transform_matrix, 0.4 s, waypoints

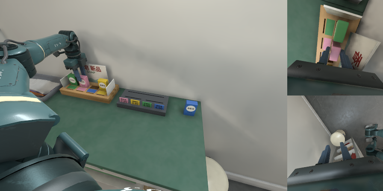R 445 -263 184, 20 -8 -98, -98 3 -20, 32. L 403 696 95, 0 2 -100, 94 35 1, 34. Base. Head 36 40. Camera 98 50 487, 62 45 -64, 59 -81 0
right matrix: -0.042 -0.980 0.197 0.445 -0.996 0.026 -0.082 -0.263 0.075 -0.199 -0.977 0.184; gripper: 0.032
left matrix: -0.354 0.935 0.004 0.403 0.935 0.353 0.022 0.696 0.019 0.011 -1.000 0.095; gripper: 0.034
base: 0.000 0.000 0.000
head: 0.626 0.700

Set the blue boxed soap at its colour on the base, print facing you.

right matrix: -0.042 -0.980 0.196 0.446 -0.996 0.026 -0.082 -0.263 0.075 -0.199 -0.977 0.184
left matrix: -0.353 0.935 0.004 0.402 0.935 0.353 0.022 0.695 0.019 0.012 -1.000 0.125
head: 0.624 0.700
